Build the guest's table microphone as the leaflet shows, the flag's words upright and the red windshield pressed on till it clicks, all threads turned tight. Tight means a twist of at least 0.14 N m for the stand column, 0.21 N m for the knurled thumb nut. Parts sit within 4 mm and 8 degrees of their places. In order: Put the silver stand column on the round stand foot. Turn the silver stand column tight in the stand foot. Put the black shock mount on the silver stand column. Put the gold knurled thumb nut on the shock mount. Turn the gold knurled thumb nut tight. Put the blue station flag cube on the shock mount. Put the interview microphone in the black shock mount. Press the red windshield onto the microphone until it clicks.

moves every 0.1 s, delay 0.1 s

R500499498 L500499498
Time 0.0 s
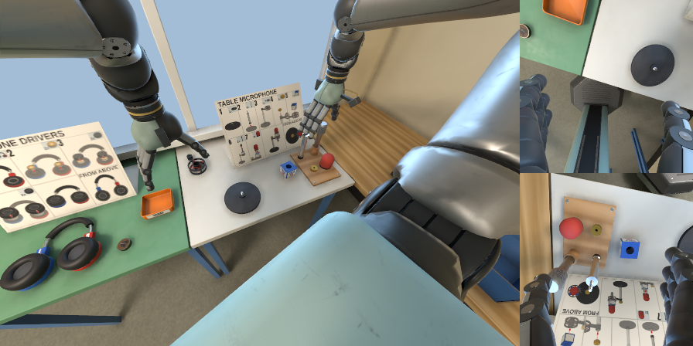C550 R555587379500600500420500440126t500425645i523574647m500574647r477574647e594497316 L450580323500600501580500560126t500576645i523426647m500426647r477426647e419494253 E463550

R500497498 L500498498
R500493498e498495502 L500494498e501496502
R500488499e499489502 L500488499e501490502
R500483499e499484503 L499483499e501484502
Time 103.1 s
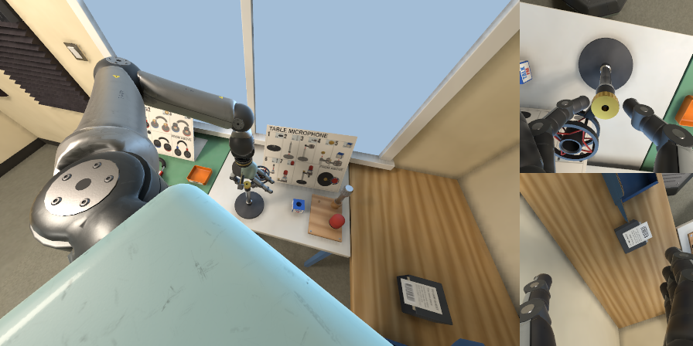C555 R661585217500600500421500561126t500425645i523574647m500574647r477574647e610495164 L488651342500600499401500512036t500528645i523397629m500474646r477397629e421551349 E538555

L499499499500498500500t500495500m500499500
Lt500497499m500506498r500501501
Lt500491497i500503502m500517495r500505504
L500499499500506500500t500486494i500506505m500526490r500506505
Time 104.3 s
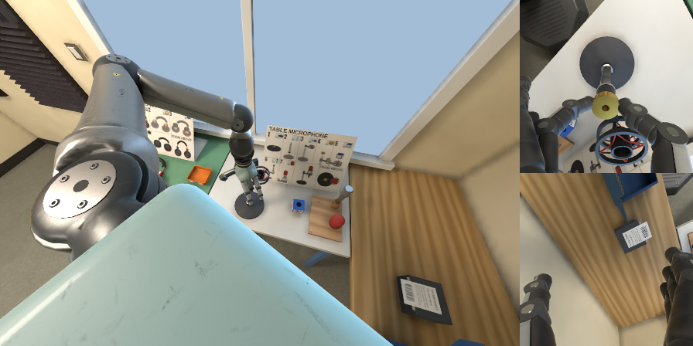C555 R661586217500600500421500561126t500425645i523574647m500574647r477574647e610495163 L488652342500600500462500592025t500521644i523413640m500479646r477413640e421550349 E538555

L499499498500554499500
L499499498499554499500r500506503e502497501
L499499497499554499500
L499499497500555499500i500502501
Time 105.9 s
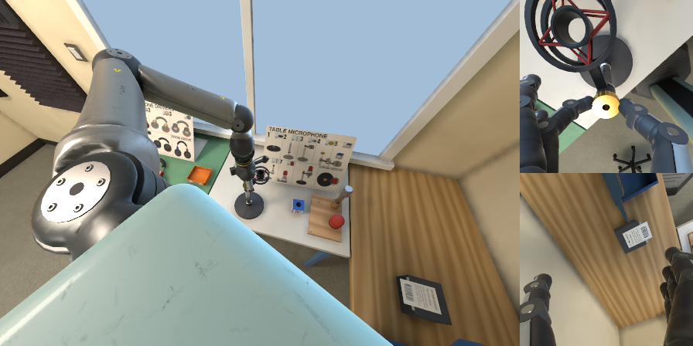C555 R661586217499600500421500561126t500425645i523574647m500574647r477574647e610496163 L489652342500600500532500405026t500522645i523420645m500479646r477422645e422548349 E538555

L497499498t500501500
Lt500501500
L499500499500500500500t500502500m500501499
Lt500506500i500499499m500497499r500498499
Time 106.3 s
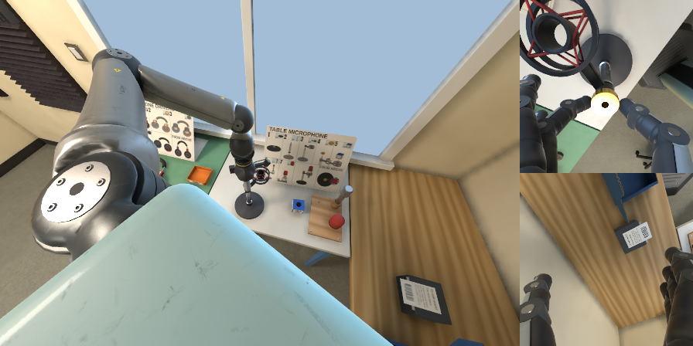C555 R661586217500600500421500561126t500425645i523574647m500574647r477574647e610496163 L488652342500600500518500402030t500524645i523420645m500476647r477422645e423548350 E538555

Lt500506500i500488493m500495500r500487493
L499499500500499500500i500484490m500495500r500486492
L499499500500495500500m500497500r500486492
L500499500500489500500i500488491m500499500r500487491e504497501
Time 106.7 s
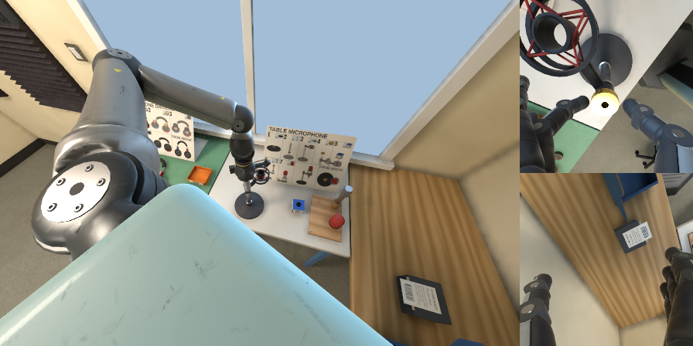C555 R661586217500600500421500561126t500425645i523574647m500574647r477574647e610496164 L488652342500600500519500402040t500529645i523409638m500472646r477410639e423548350 E538555

L500500500500483500500t500501500i500491493r500490492
L499499500500477500500
L499499499500466501500
L499500499500455501500r500498498
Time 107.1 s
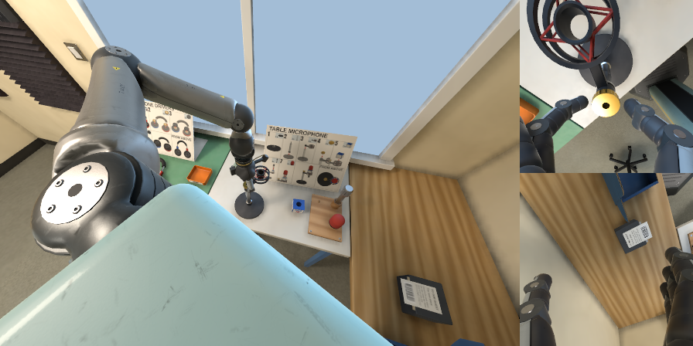C555 R661585217500600500421500561126t500425645i523574647m500574647r477574647e610495164 L488651342500600500548500413041t500530645i523399630m500471646r477399631e423547350 E538555

L499500499501452501500i500499499e501500500
L499499500501451501500
L500499499500450500500
L499499499500449500500
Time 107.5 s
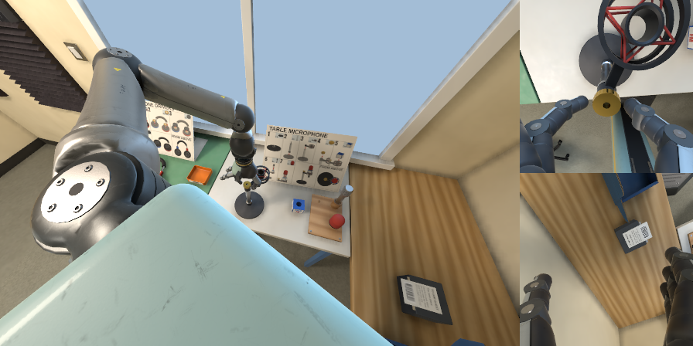C555 R661585217500600500421500561126t500425645i523574647m500574647r477574647e610495164 L489651342500600500594500467041t500530645i523398629m500471646r477398629e423547350 E538555

L498500499500450501500e502501501
L499500500500451501500
L500500500500450501500
L499499499501450501500
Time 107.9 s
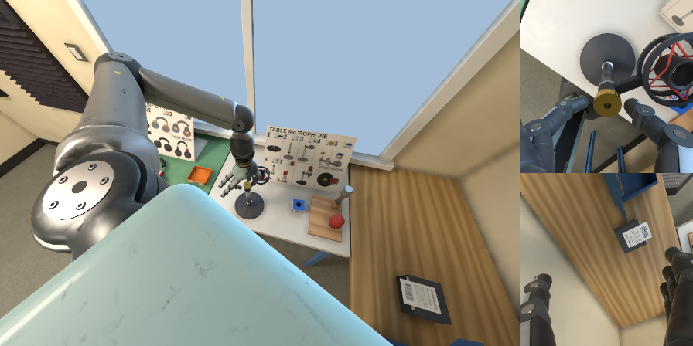C555 R661586217500600500421500561126t500425645i523574647m500574647r477574647e610496164 L488652342500600499591501541041t500530645i523397629m500471646r477398629e422549349 E538555

Re500500502 L499499499501450501500e501500500
L499500499500450500500
L500499500500450500500
L499499500500450501500
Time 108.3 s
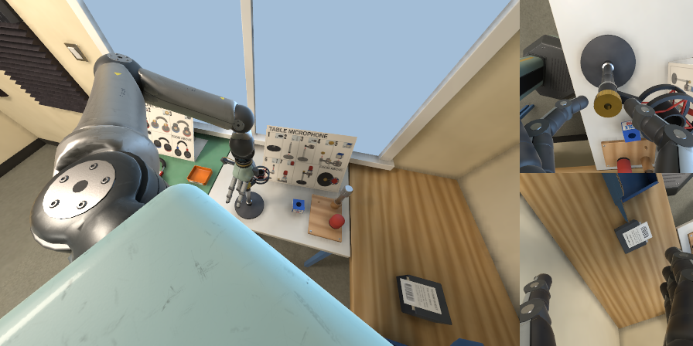C555 R661586217500600500421500561126t500425645i523574647m500574647r477574647e610495164 L488652342500600500537500593041t500530645i523397629m500471646r477398629e422550349 E538555

L499499500500450501500e502500501
L499500499500450501500
L499500499501450501500
L499500499501450501500
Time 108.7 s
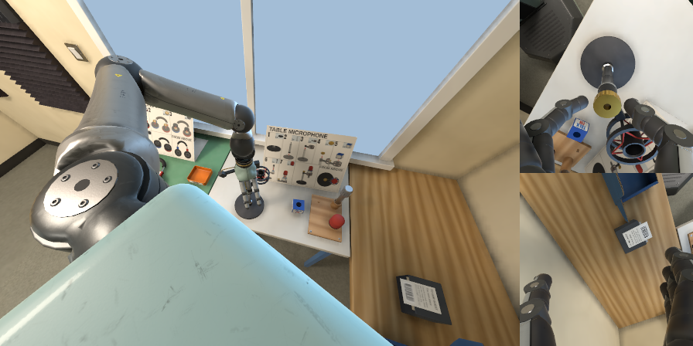C555 R661586217500600500421500561126t500425645i523574647m500574647r477574647e610495164 L488652342500600500463500593041t500530645i523397629m500471646r477398629e422551349 E538555

L499499499500451500500e500500500
L499499499500451500500t500499500
L499499500500459500500t500495500m500504500
L499499500500470500500t500492500m500508500
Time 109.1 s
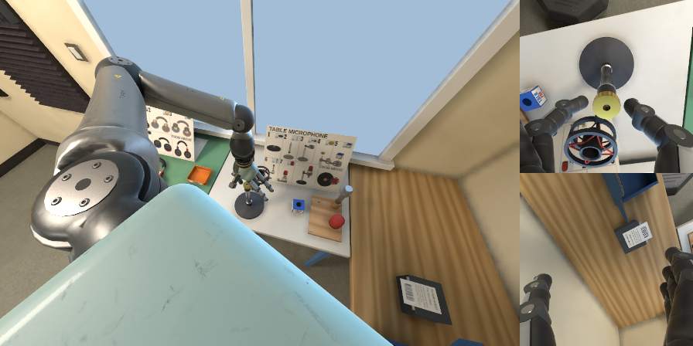C555 R661586217500600500421500561126t500425645i523574647m500574647r477574647e610495164 L489652342500600500410500544041t500530645i523397629m500471646r477398629e422551349 E538555

L499500499500483500500t500495500m500510500
L499500499t500495500m500504500
Lt500495500m500499500
Lt500490497i500502502m500515495r500502502
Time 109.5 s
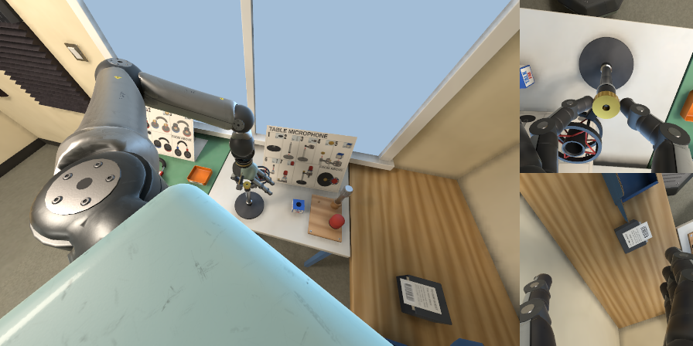C555 R661586217500600500421500561126t500425645i523574647m500574647r477574647e610495164 L488652342500600500403500524029t500524645i523397629m500478647r477398629e421552349 E538555

L499499499500502500500t500480492i500506505m500533485r500505504
L499499499500510500500t500470485m500545473r500506505
L499499499500520500500t500472486i500506505m500543475r500506505
L499499499500534500500i500506505m500542476r500506505e504497502
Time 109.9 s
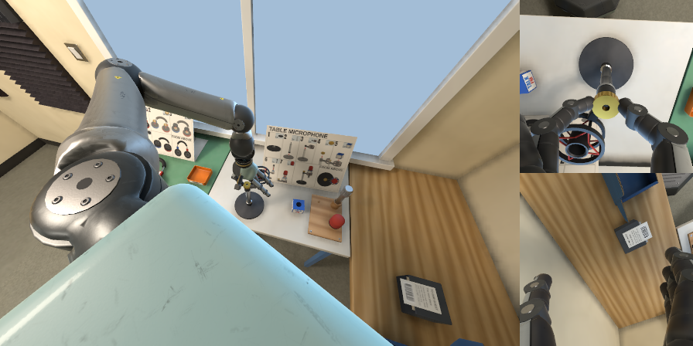C555 R661586217500600500421500561126t500425645i523574647m500574647r477574647e610495164 L488652342500600500406500534024t500521644i523403633m500480646r477402633e421552349 E538555

L499499499500544499500t500473487i500507505m500540477r500507505
L499499499500549499500t500474488i500507505m500539479r500507504
L500499499500550499500i500506504r500507504e503495502
L500499499500551499500i500506504r500507504
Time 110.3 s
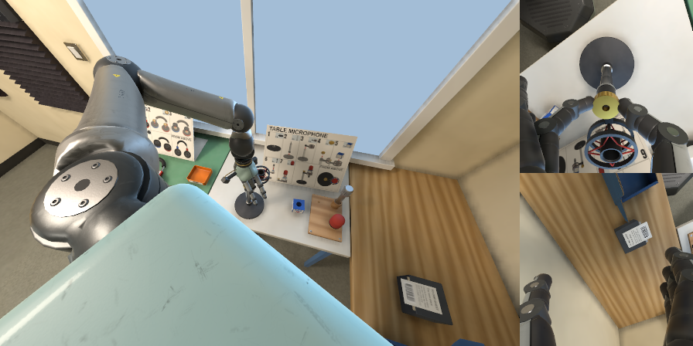C555 R661585217500600500421500561126t500425645i523574647m500574647r477574647e610495163 L488651342500600500447500585024t500521644i523410639m500480646r477411639e421551349 E538555

L500499499500550500500t500475488r500507504
L500499498500550500500m500538480r500507504
L500499498500551499500t500475489i500501500r500507503
L500499498500551499500e502497501
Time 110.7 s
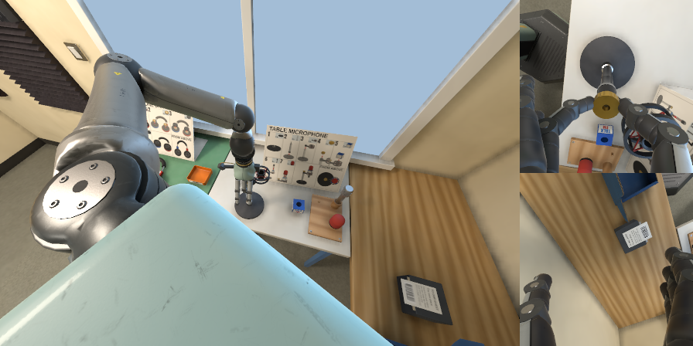C555 R661585217500600500421500561126t500425645i523574647m500574647r477574647e610495163 L488651342500600500520500598024t500522644i523415642m500480646r477418643e422550349 E538555

L499499498500551499500
L499499498500550499500i500503501
L500499497500550499500i500504502
L499499497500550500500i500505502e505497502
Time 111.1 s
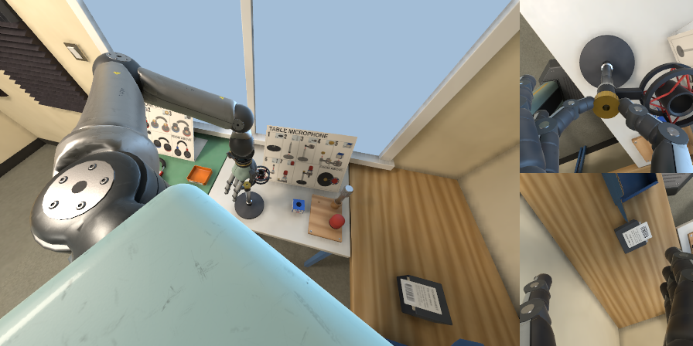C555 R661585217500600500421500561126t500425645i523574647m500574647r477574647e610495163 L488652342500600500582500557024t500522644i523417643m500480646r477422645e422549349 E538555

L499499497500549500500i500505502
L499499497499541500500
L499499497499531500500
L499499497500523499500
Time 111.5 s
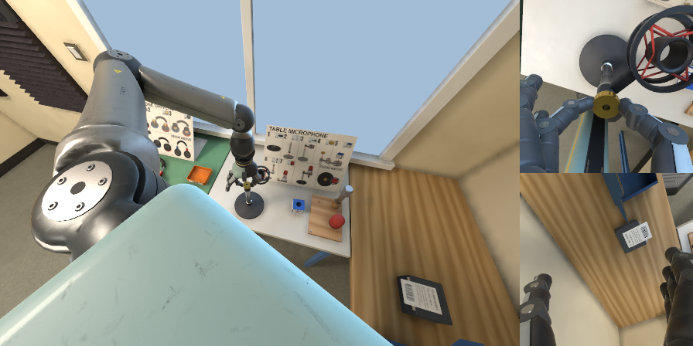C555 R661585217500600500421500561126t500425645i523574647m500574647r477574647e610495163 L488652342499600500600501495024t500522644i523422645m500480646r477422645e423549349 E538555

L498499497500517499500
L498499497500516500500e503497501
L498499497500516500500
L498499497499515500500
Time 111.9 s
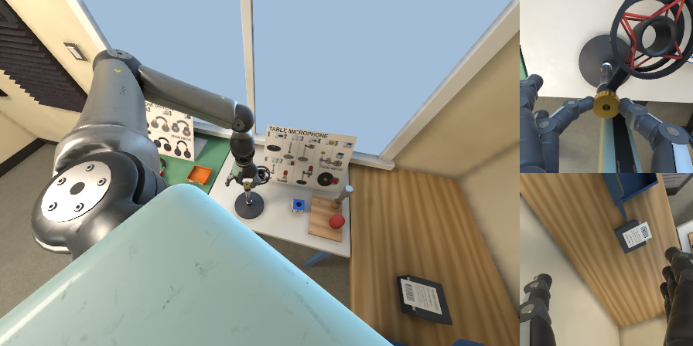C555 R661585217500600500421500561126t500425645i523574647m500574647r477574647e610495163 L489652342500600500595500468024t500522644i523422645m500480646r477422645e423548349 E538555

L498499497499515500500
L498499497500515500500
L498499497500515500500
L498499497500512500500
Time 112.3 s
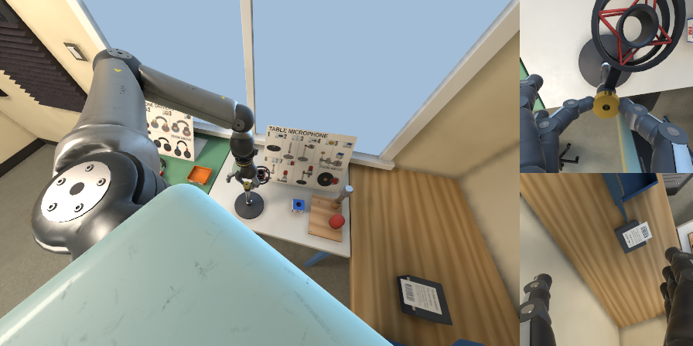C555 R661585217500600500421500561126t500425645i523574647m500574647r477574647e610495163 L489652342500600500585500448024t500522644i523422645m500480646r477422645e423548349 E538555

L498499497500508500500
L498499497499505500500
L498499497499505500500
L498499497500506500500
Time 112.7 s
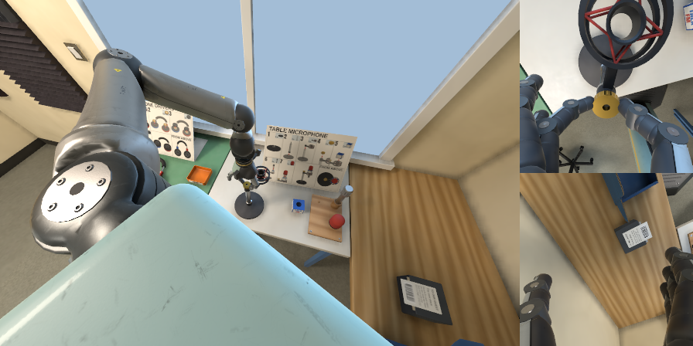C555 R661585217500600500421500561126t500425645i523574647m500574647r477574647e610495163 L489652342500600500579500439024t500522644i523422645m500480646r477422645e423548349 E538555

L498499497500506500500
L498499497500505500500
L498499497500505500500
L498499498499506500500
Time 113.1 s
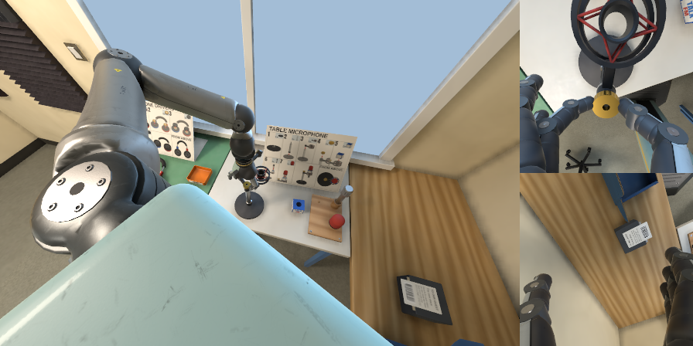C555 R661585217500600500421500561126t500425645i523574647m500574647r477574647e610495163 L489652342500600501574500433024t500522644i523422645m500480646r477422645e423548349 E538555

L498499498499506500500
L498499497500506500500
L498499497500506500500
L499499499500499500500
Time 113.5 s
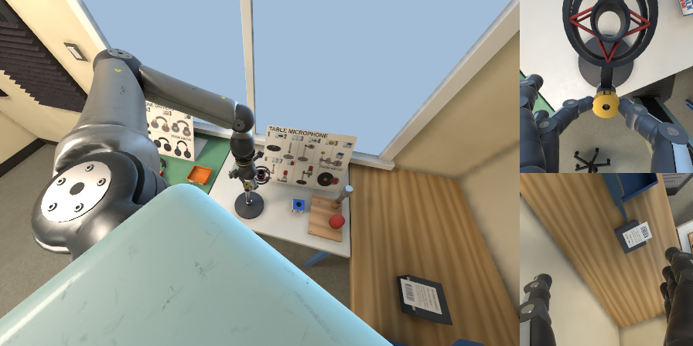C555 R661585217500600500421500561126t500425645i523574647m500574647r477574647e610495163 L489652342500600500568500427025t500522644i523422645m500480646r477422645e423548349 E538555

hold
hold
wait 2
Lt500477491m500535483
Lt500485496m500522493r500500501
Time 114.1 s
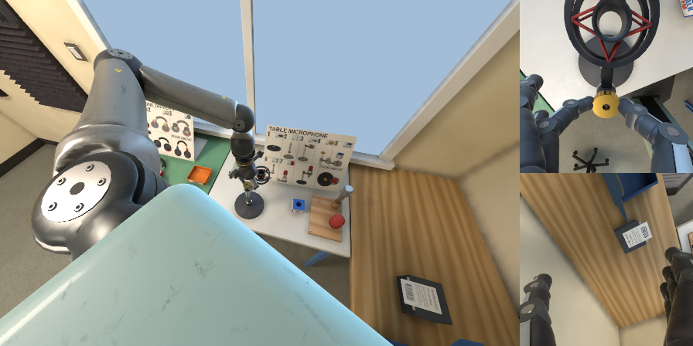C555 R661585217500600500421500561126t500425645i523574647m500574647r477574647e610495163 L489652342500600500570500429025t500522644i523422645m500480646r477422645e423548350 E538555

Lt500505505i500502501m500504501r500502501
Lt500534506i500503501m500474506r500503501
Lt500550501i500503502m500452501r500504502
Lt500544497i500502501m500460500r500502501
Lm500477496
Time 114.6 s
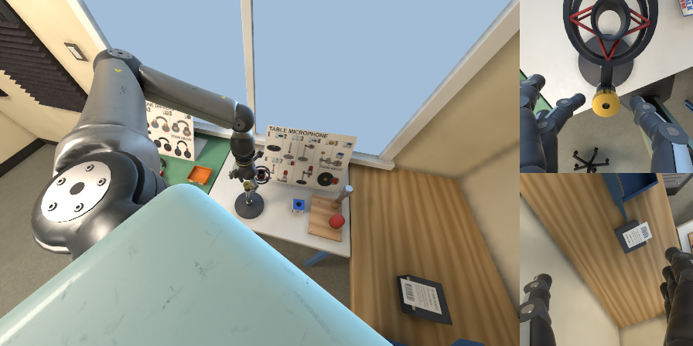C555 R661585217500600500421500561126t500425645i523574647m500574647r477574647e610495164 L489651342500600500570500428072t500547651i523425646m500457652r477425646e423548350 E538555

Lt500514495m500485496
Lt500509497
Lt500503498i500502500m500496498r500501500
L499491500t500497499i500505500m500505499r500505500
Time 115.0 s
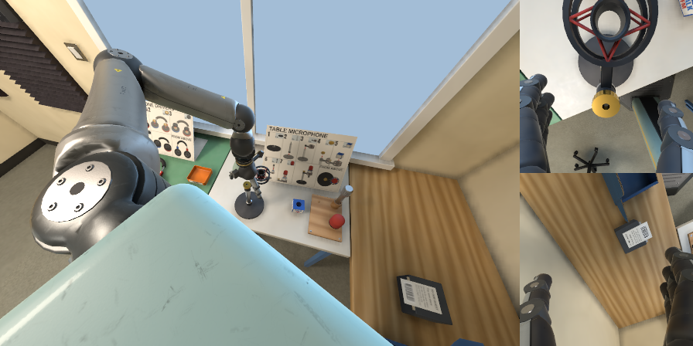C555 R661585217500600500421500561126t500425645i523574647m500574647r477574647e610495164 L489652342500600500570500428126t500574646i523426647m500429648r477426647e423548350 E538555

L501481500t500492499i500508500m500509499r500508500
L512472498t500491499i500509500m500510499r500510500
L525468497500499500500t500490500i500510500m500510500r500510500
L540474497500490500500t500491500i500510500m500510500r500510500
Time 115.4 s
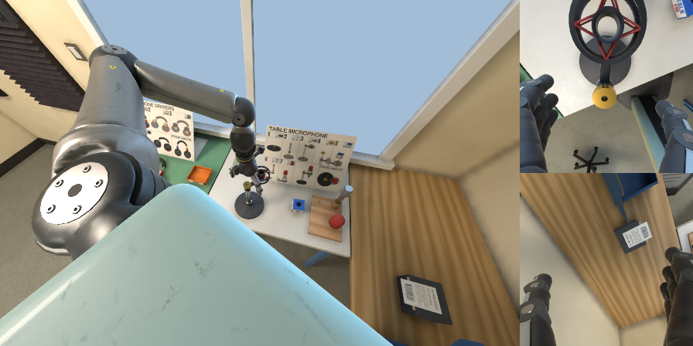C555 R661585217500600500421500561126t500425645i523574647m500574647r477574647e610495164 L491644342500600500570500428113t500567645i523434647m500437647r477435647e424545350 E538555

L551485496500480501500t500493500i500511500m500510500r500510500e557484515
L558493495500477501500t500494500i500511500m500511500r500511500e568480512
L561497495500478500500t500494500i500511500m500511500r500511500e567486507
L560504494500478500500t500493499i500510500m500505500r500510500e564499503
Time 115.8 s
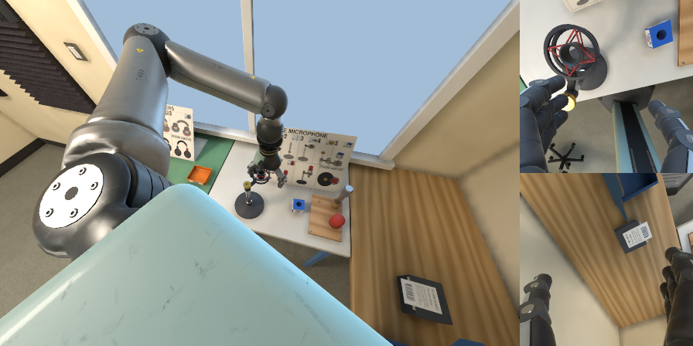C555 R661585217500600500421500561126t500425645i523574647m500574647r477574647e610495164 L512636341500600500585500447091t500559646i523447647m500449647r477447647e446538355 E538555

L557511494500478499500t500492499i500504500m500504500r500504500e559508499
L549521495501480499500t500491500i500503500r500503500
L543529496501482499500t500499500m500502500
L532537497500489499500t500490500i500509499m500508499r500508499
